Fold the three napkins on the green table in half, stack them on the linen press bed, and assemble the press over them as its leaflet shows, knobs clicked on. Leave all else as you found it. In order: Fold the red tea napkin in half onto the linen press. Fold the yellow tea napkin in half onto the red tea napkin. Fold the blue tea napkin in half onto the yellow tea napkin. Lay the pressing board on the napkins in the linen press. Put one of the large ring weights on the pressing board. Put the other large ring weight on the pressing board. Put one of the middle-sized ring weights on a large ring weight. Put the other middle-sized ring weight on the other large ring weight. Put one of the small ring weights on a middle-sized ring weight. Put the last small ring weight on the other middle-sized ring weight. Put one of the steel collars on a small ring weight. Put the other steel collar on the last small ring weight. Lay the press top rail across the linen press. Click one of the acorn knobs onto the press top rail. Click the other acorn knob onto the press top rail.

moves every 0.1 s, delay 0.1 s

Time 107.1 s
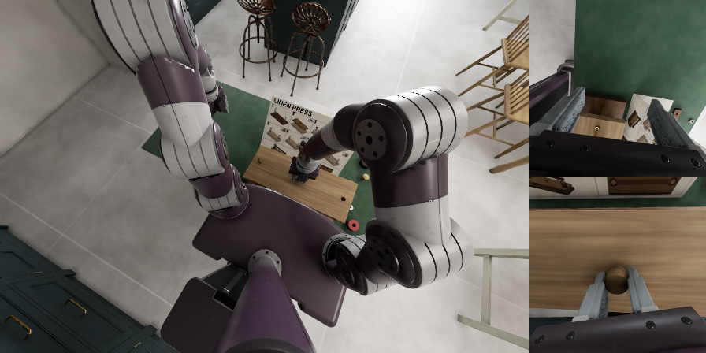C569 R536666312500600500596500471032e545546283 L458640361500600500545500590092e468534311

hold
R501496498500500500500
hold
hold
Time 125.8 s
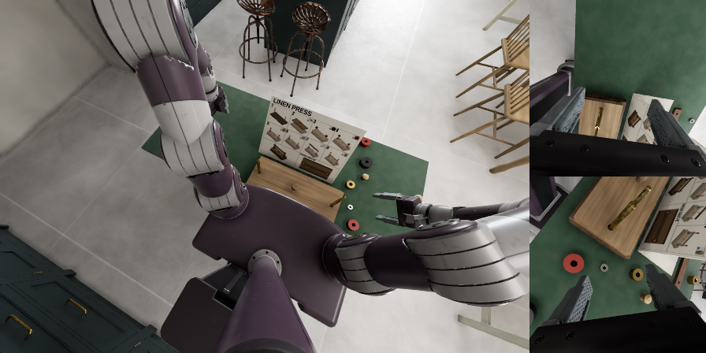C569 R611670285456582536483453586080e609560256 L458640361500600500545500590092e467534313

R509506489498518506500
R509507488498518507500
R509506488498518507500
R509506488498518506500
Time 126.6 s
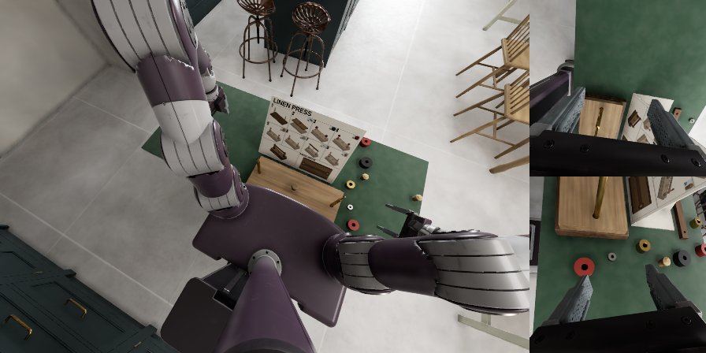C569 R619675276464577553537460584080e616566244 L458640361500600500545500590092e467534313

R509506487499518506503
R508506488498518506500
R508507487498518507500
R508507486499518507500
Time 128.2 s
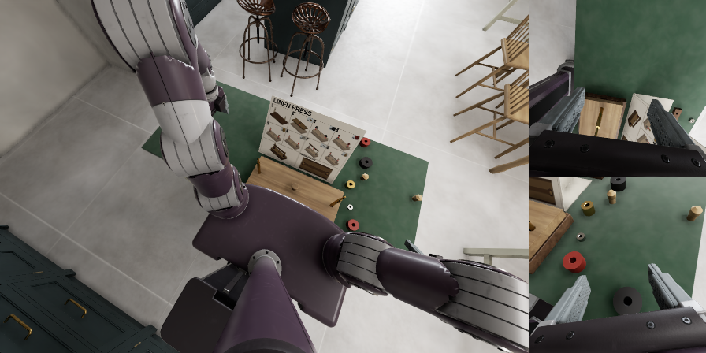C569 R632688251502567574600494503086e618582214 L458640361500600500545500590092e467534313

R503504491500509504500
R501502496500505502500
R500500499
hold
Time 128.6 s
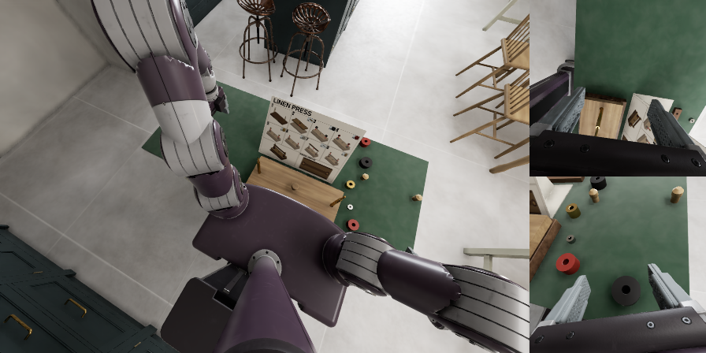C569 R633691247509567574599500488086e617585210 L458640361500600500545500590092e467534313

hold
hold
hold
R499499501
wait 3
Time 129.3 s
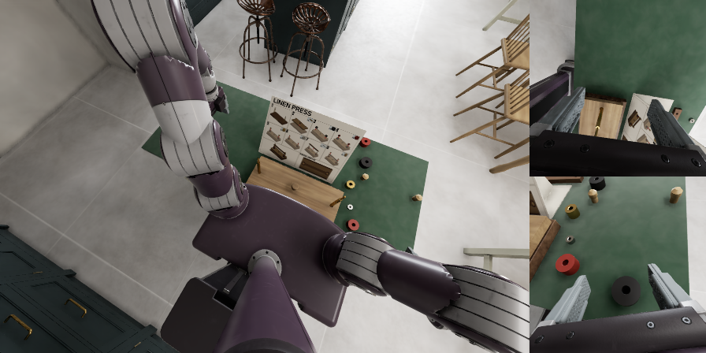C569 R633690248509567574599500488086e617584210 L458640361500600500545500590092e467534313

R501505501
R501511501500500500496
R502516501
R502520500
R502522501499500501500
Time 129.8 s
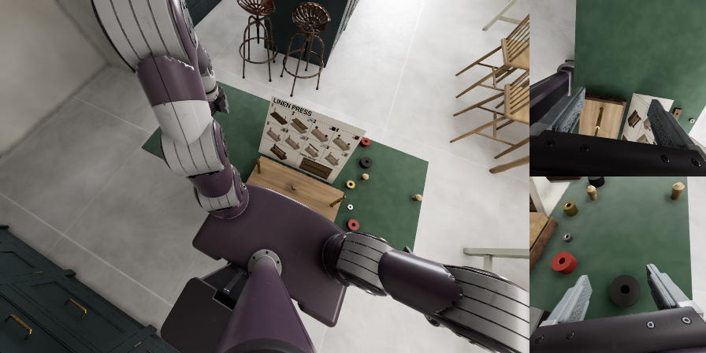C569 R634694248509566574599500488082e618588210 L458640361500600500545500590092e468534313

R502522501499500501495
R501522502
R500521502
R499517502
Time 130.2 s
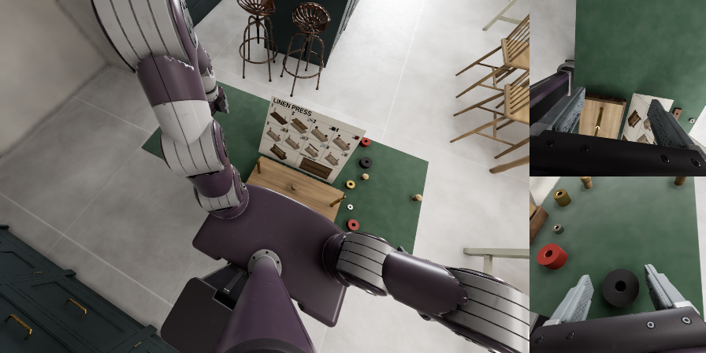C569 R635704248508567574599501489077e620598210 L458640361500600500545500590092e467534313

R499512501
hold
R500501500
hold
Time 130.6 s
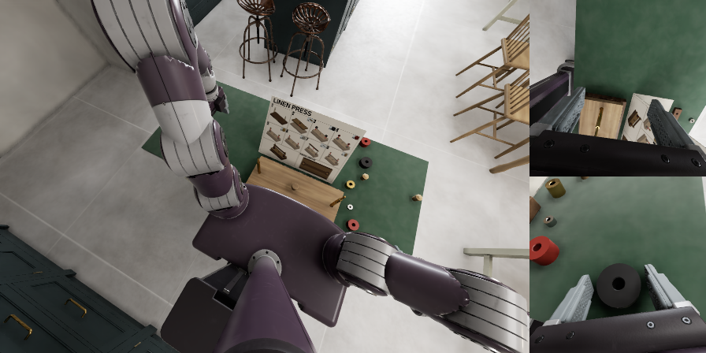C569 R635710249508567574599501489077e621603210 L458640361500600500545500590092e467534313

hold
R499499500500500500460
R499499500500500500460
R499499500500500500460
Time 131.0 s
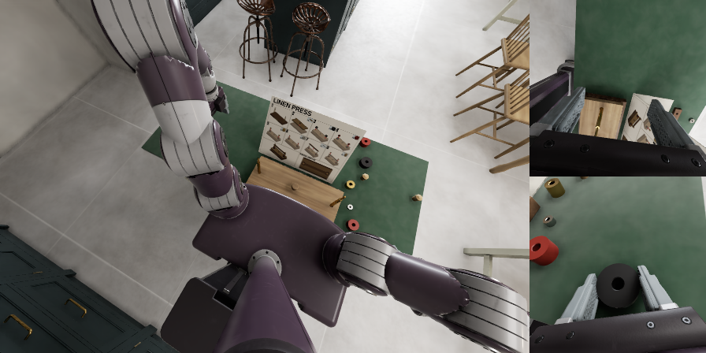C569 R635710249508567574599501488058e621603210 L458640361500600500545500590092e467534313

R499499500500500500490
R499499500500500500490
R499499500500500500490
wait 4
R499490500
R499479501500500499500
R497466502
R493458504501499499500
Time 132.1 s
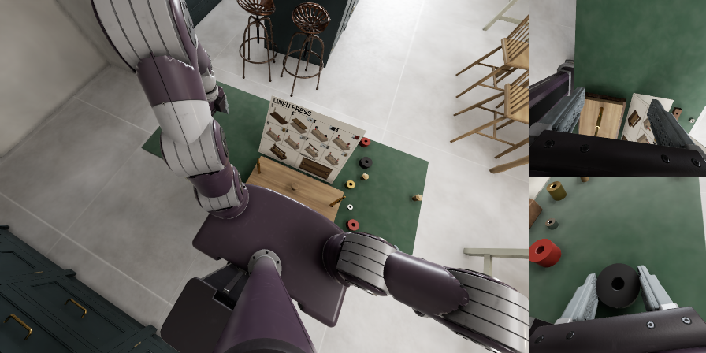C569 R635706249509567573599500488058e620599211 L458640361500600500545500590092e467534313

R486458509501495500500
R479462515501491500500
R475466519501489500500
R473467520501488500500
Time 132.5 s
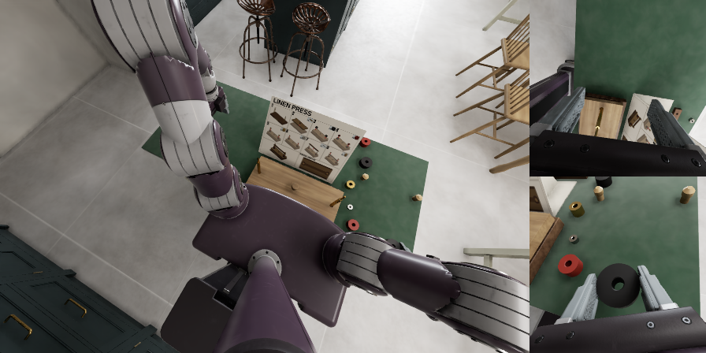C569 R630690252505567574600499494058e618584214 L458640361500600500545500590092e467534313

R472469521501489501500
R471469521501489501500
R471469521501489500500
R470469521501488500500
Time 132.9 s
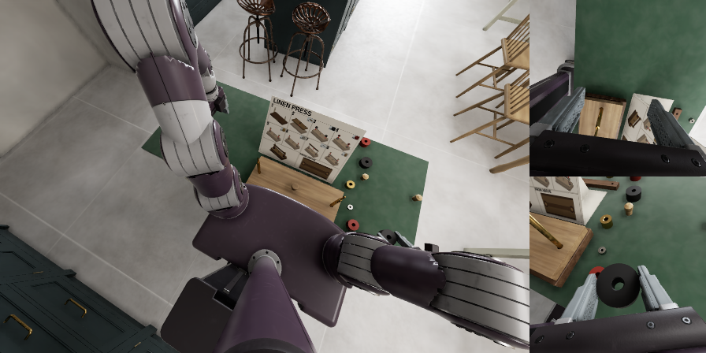C569 R619678261493567574600500509058e614571221 L458640361500600500545500590092e467534313

R470470521501488500500
R470471521501488500500
R470474520501488500500
R469477520501486501500
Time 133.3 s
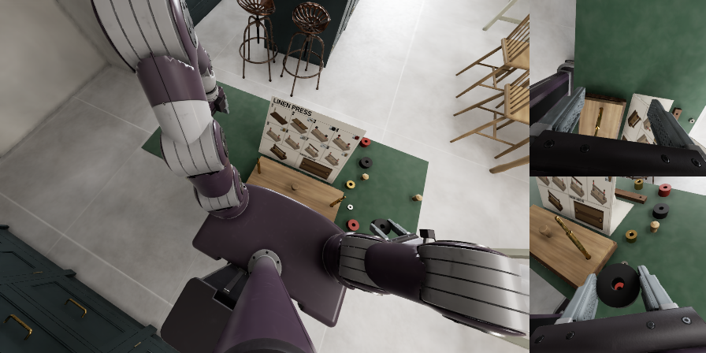C569 R607666270482567572597499525058e608559230 L458640361500600500545500590092e467534313

R468480519501485501500
R469483518501484500500
R469486518501483500500
R470488517500483501500
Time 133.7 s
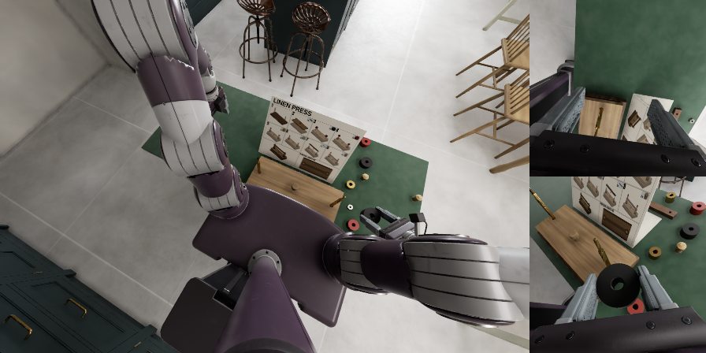C569 R594659278467567566590499545058e602552239 L458640361500600500545500590092e468533313

R476490513500487501500
R483492509501491500500
R491495504501495500500
hold
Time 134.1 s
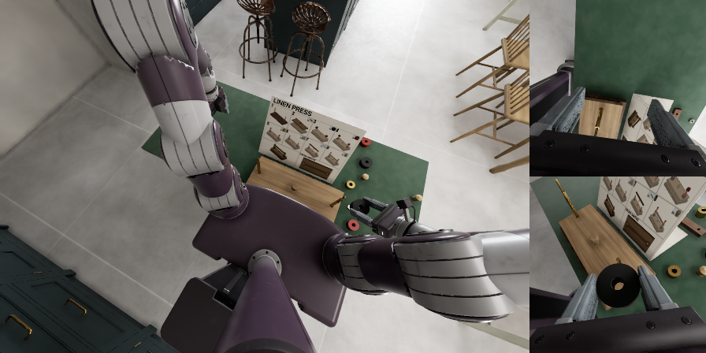C569 R584655284455567559579500561058e598549247 L458640361500600500545500590092e468534312

hold
hold
hold
hold
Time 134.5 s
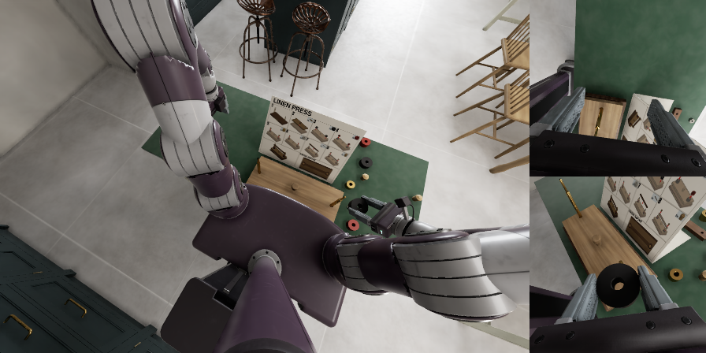C569 R583655284454567558578500562058e598549248 L458640361500600500545500590092e467534313

R497499504
R494499509
R490499513
R488498517
R487499519
